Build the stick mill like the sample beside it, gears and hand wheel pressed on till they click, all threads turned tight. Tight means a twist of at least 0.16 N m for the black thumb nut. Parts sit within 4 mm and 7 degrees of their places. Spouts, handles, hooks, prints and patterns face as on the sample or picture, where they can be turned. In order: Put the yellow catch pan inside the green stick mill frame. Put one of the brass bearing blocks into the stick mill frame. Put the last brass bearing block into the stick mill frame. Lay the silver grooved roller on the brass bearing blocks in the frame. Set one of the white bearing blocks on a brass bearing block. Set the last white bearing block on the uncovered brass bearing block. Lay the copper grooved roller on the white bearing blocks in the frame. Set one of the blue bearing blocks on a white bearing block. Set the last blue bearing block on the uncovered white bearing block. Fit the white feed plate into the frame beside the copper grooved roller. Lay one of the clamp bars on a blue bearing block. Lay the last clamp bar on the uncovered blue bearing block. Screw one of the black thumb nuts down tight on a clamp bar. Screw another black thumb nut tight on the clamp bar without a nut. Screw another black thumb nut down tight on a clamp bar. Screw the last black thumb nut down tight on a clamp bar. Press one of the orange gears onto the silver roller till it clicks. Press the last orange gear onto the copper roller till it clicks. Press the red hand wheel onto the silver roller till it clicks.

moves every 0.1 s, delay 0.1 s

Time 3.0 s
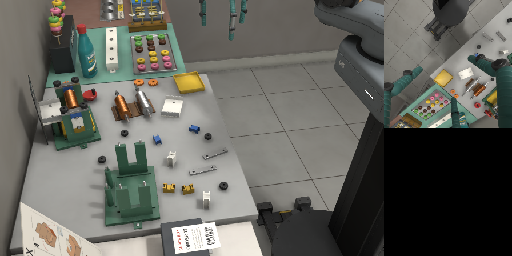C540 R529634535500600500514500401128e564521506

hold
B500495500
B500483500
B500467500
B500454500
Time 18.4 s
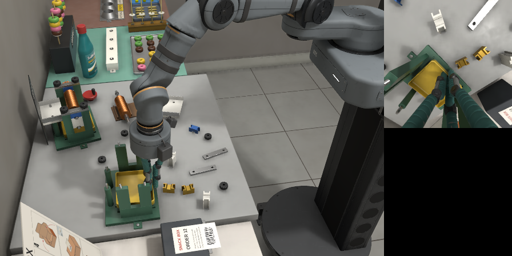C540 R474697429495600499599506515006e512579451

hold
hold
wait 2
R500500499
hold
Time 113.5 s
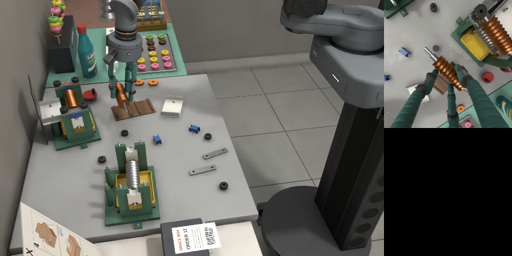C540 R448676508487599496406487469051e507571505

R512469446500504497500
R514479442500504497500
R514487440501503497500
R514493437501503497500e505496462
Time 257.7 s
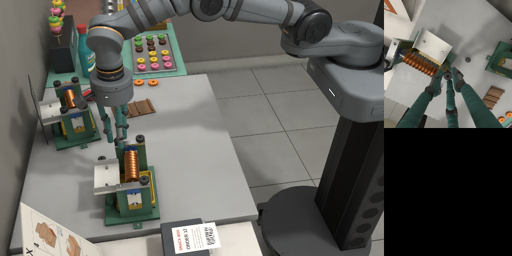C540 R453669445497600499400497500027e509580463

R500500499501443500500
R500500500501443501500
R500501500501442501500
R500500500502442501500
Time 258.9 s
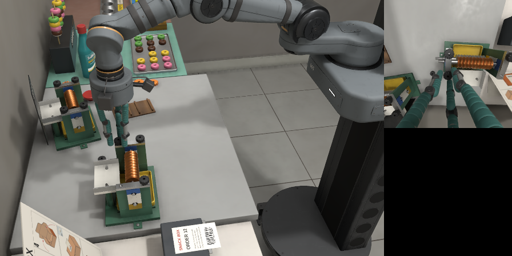C540 R453669445497600499587502451027e509582465

R500500500501442501500
R500500500501442500500
R500500499502442501500
R500500499502447501500
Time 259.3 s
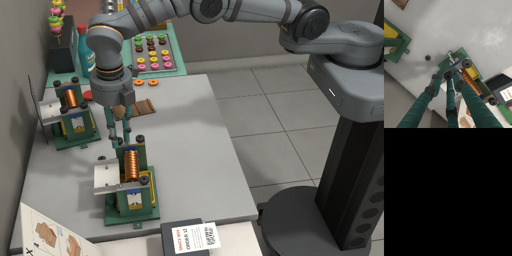C540 R453670445497600498597503525027e509582466

R501500500501467500500
R500500501500489500500
R499500500500498500500
R500500500
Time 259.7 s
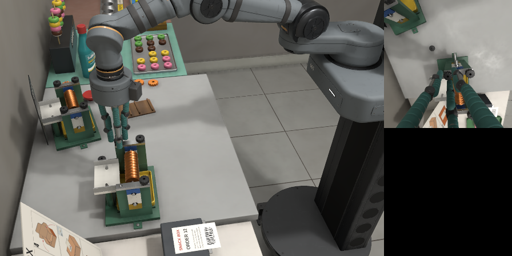C540 R453670445497600499572503570027e509583466

hold
R500500500500501500488
hold
R500500500500505500500
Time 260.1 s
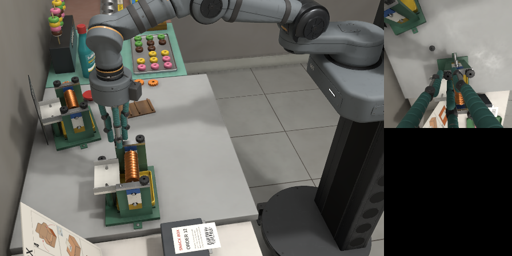C540 R453669445497600499572503569025e509583466

R500500500500523500500e502502502
R500500500499542500500
R500500500498551499492
R500500500498553499500
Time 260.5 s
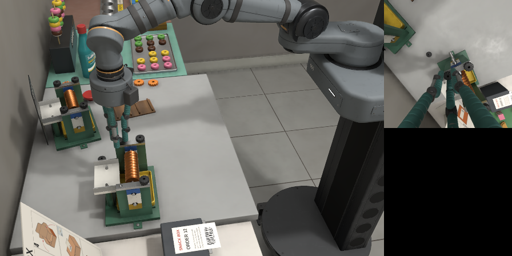C540 R453670445497600499594503533021e509583466

R500500500498553499500
R500500501497553499504
R500500501497554500500
R500500501497554500500
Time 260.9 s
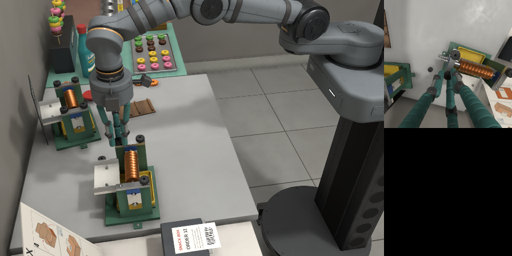C540 R453670445497600500589503455021e509583465

R500500501497554500500
R500500501497554500500
R500500501497554500500
R500500501497554500500e500500505
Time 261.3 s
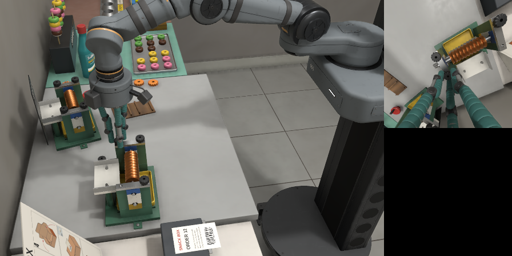C540 R453670445497600501528501404021e509582464

R500500501497554500500
R500500501497553500500
R500500501497553500500
R500500501497554500500
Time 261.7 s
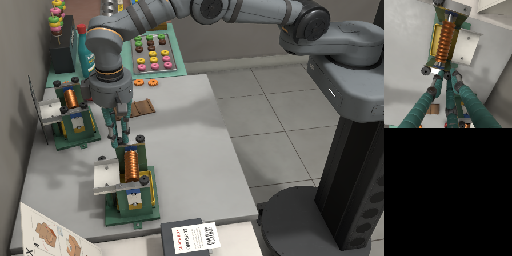C540 R453670445497600501450499414021e509582464

R500500501497554500500
R500500501497554499500
R500500501497554499500
R500500501497551500500
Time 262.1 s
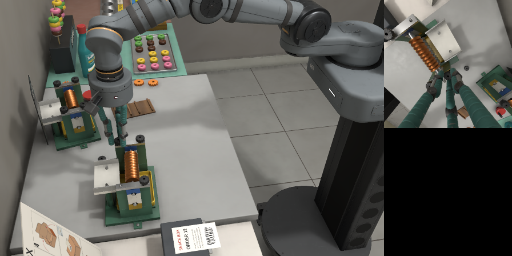C540 R453670445497600500406498467021e509581463

R500500501498533500500
hold
hold
hold
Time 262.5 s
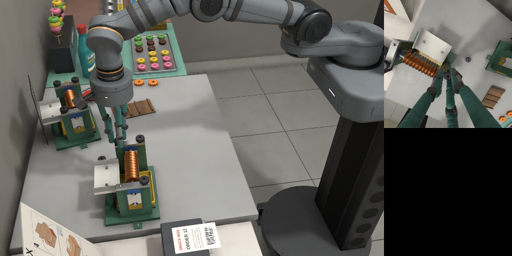C540 R453670445497600499401497513021e509580463

R500500500500503500510
hold
hold
R500500500499500500500
hold
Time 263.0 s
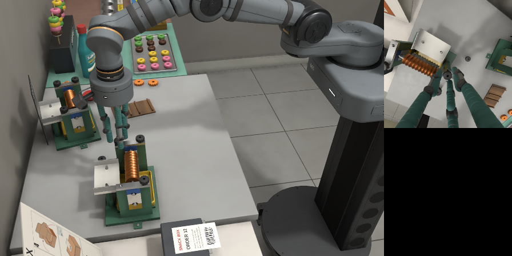C540 R453670445497600499401497515031e509580463

hold
hold
R500495500
R499491501500499500500
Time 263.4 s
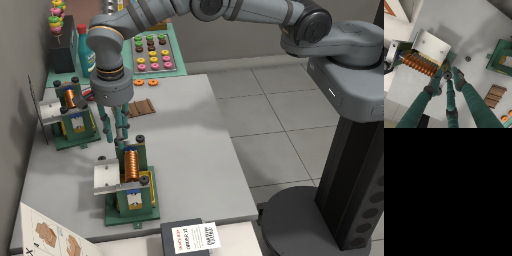C540 R453670445497600499401497515031e509580464

R493487506500496502500
R487486513500491505518
R480494521500484510500
R477506525499478514500
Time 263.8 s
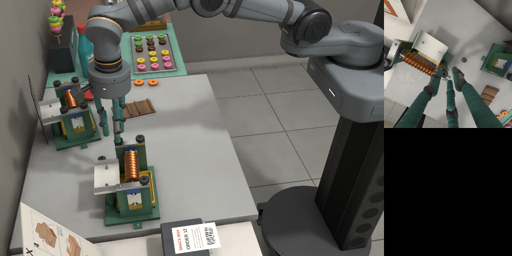C540 R450665448493600499401494508032e510577466

R477522523498474516500
R479535519496472516500
R483540514495474515500e496516535
R488538511495478514500e496522533
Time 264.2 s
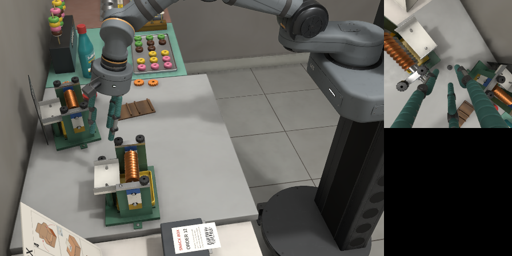C540 R440673457474596490408472472049e511574477

R493528507496484510500e498521525
R496517505498490506500e500516517
R498508501e501511509
R500503500499499501500e501504504
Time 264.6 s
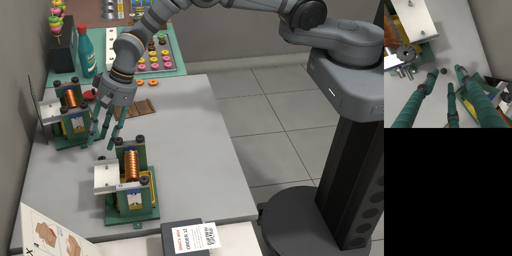C540 R437685461464591478422458453049e510583488

hold
hold
hold
R499503500
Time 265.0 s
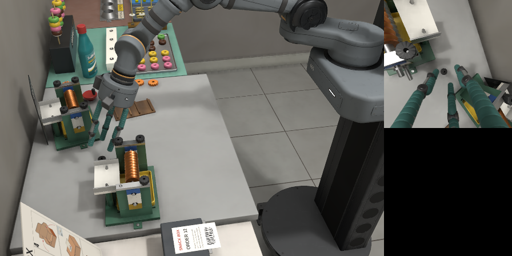C540 R437686461464590477424457452049e510584489

R498507499
R496513498
R495518497
R495521496
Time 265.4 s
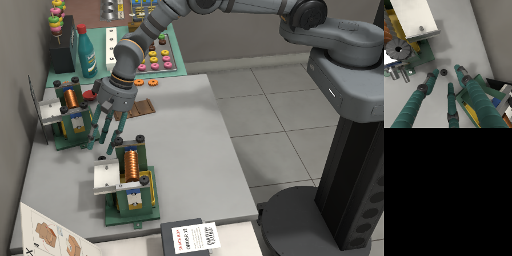C540 R436690461464590477424457452049e509587488

R495521496
R496518498
R497513498
R498508499
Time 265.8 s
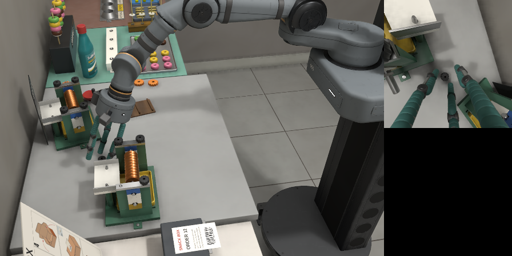C540 R434699459464590477424457452049e506595487

R499504499
hold
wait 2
R500501500500500500475
hold
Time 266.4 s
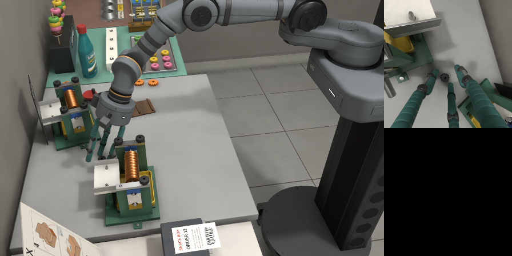C540 R433700459463590477424457452049e506597486

hold
hold
hold
hold
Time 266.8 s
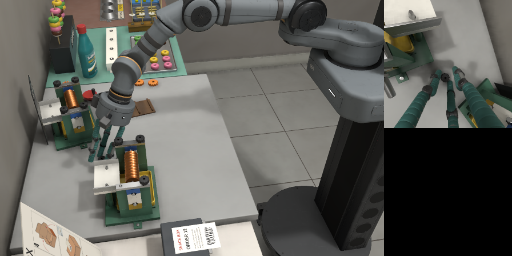C540 R433700459463590477424457452035e506597486

hold
hold
R502496501
R505492503500500500507
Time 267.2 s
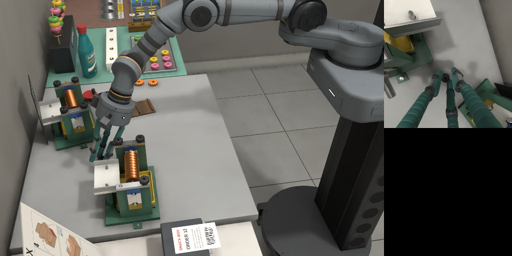C540 R433700459463590477424457452027e506597486

R515489509
R526488515
R540491522
R550495528
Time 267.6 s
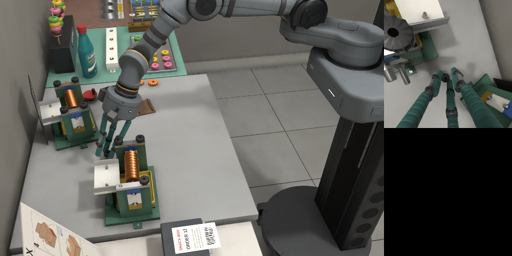C540 R440696463463590477424456452027e510589490

R554499530
R553502529
R544506524
R533509518
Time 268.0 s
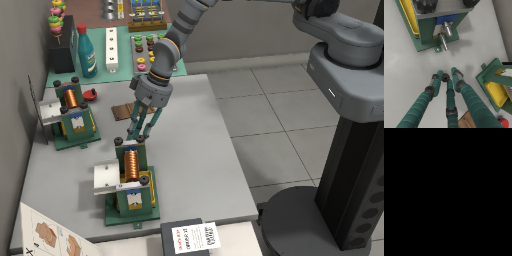C540 R462695475462590477424456452027e527583502

R519512510
R508511504
R502508501
R500504500500500500522
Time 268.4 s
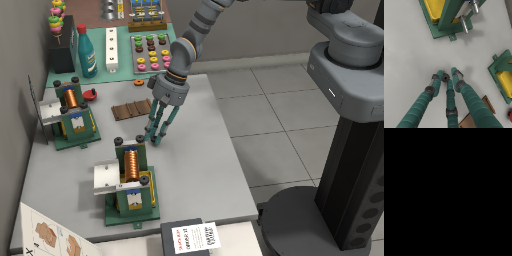C540 R472699480463590477424457452027e535586507

R500501500
hold
hold
hold
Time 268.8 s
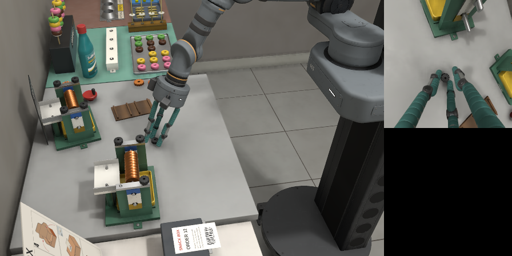C540 R472700480463590477424457452038e535587507

hold
hold
hold
R501497501
R502492502500499500500
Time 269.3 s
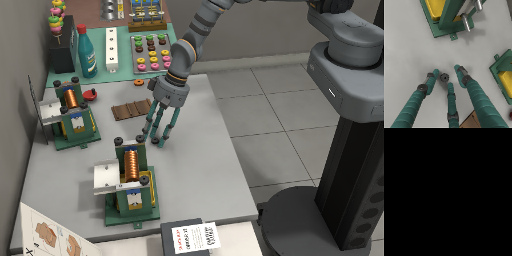C540 R472700480463590477424457452049e535587507

R503485502501495500500
R504483502502490499492
R503485501504482498500
R503489500506474497500
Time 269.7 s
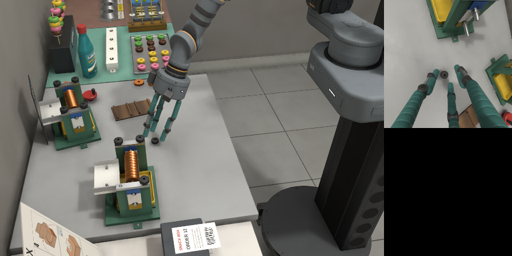C540 R473694481467591475429458443045e536582508

R502494499507467496500e482498502
R501498499508464495500e481506499
R501499500508463496500
R500499500508463497500
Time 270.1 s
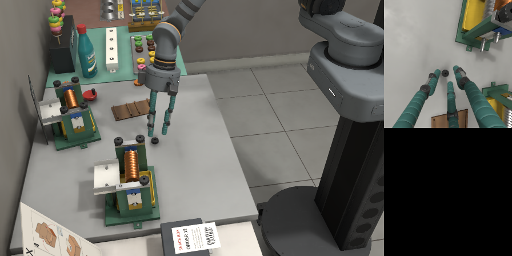C540 R474691480486595473465469411041e529580509

R500499500508463498500
R500499499508462500500
R500499500508463502500
R499499500508463503500
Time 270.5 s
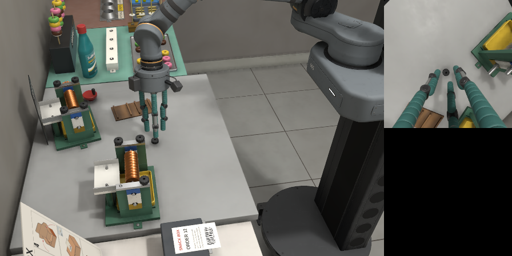C540 R474690481500598479512479403041e521583505

R499499500508463504500
R499499500508463505500
R499498500507466504500
R499498500506471503500
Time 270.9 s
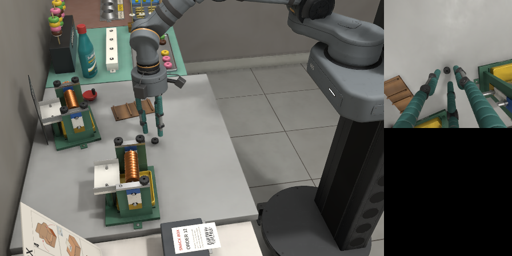C540 R474690481502600494569494428041e519582499

R499499501505480503500
R499500500503488502500
R500500500501495501500
R500500500500499500500
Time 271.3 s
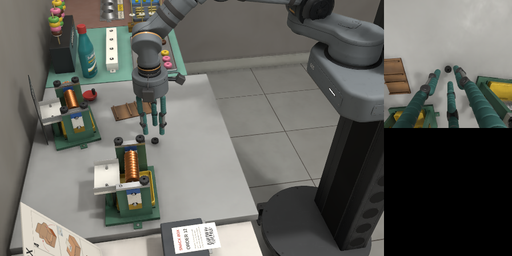C540 R473689481500600500585500448041e520581495

hold
hold
hold
R500504499
R500509499
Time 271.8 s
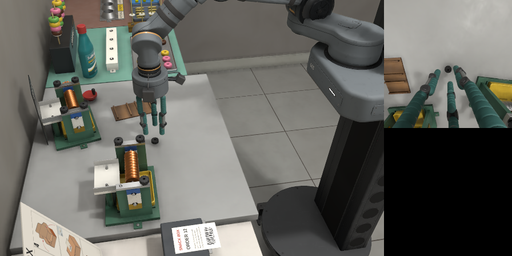C540 R473689481500600500586500449041e520581495

R499515500
R499520500
R500521500
R500518500
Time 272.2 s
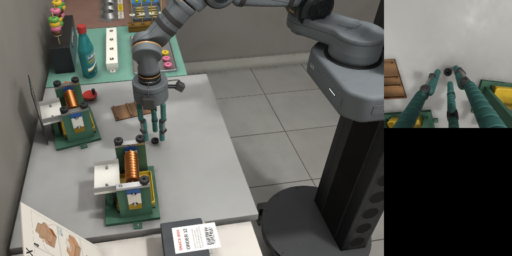C540 R473696481500600500586500449041e518585495

R499512500
R499506500
R500502500
hold
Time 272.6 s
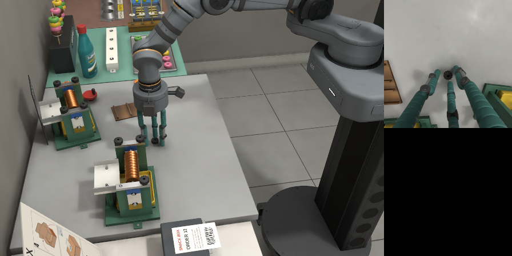C540 R473701481500600500586500449041e517589494

hold
R500500500500500500477
hold
hold
hold
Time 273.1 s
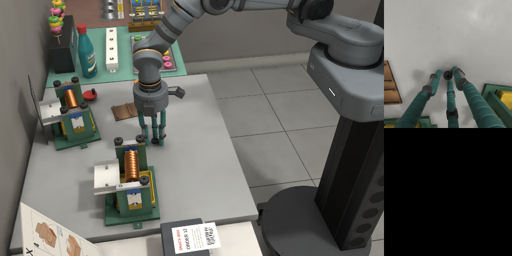C540 R473701481500600500586500449031e517590494

hold
hold
hold
R500500500500500500496
hold
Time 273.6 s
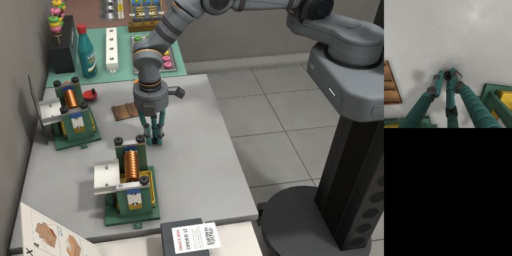C540 R473701481500600500586500449021e517590494

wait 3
R500495500
R500489499500499500500e503496501
R497480497500493500500
R494473494500486500500
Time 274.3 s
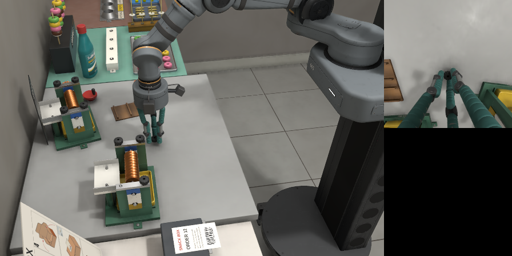C540 R473698480500600500587500450021e517588494

R490470488501477500500
R485469484501468500500
R482470481501463500500
R482472481500460500500
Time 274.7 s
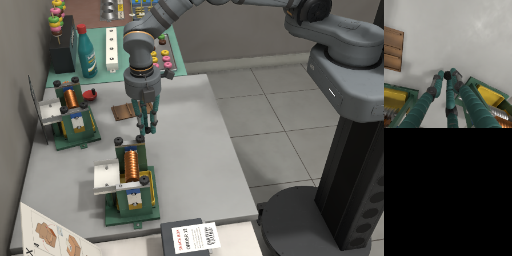C540 R468686476500600500598500481021e517582491

R481473480500459500500
R481473480500459500500
R481473479501458500500
R482473480501459500500
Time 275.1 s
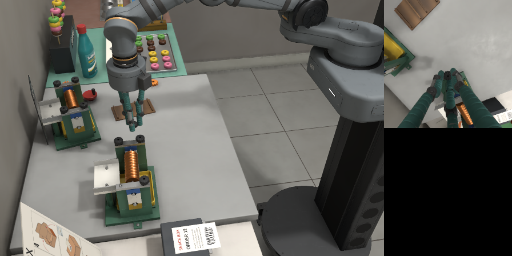C540 R459672466500600500588500548021e513580484

R483476482500463501500
R485480485500468501500
R489485490500477500500
R494491493500486500500
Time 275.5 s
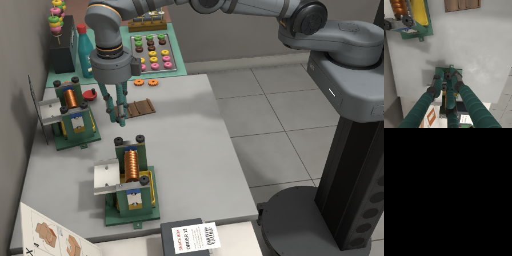C540 R452662459500600500552500585021e509581476

R497497497500493500500
hold
hold
R500500500
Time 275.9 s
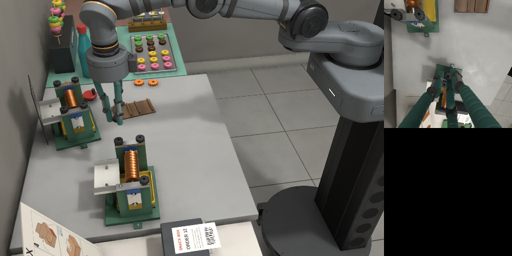C540 R451661458500600500544500590021e508583474

B500501500
B500508500
B500520500
B500535500
B500547500
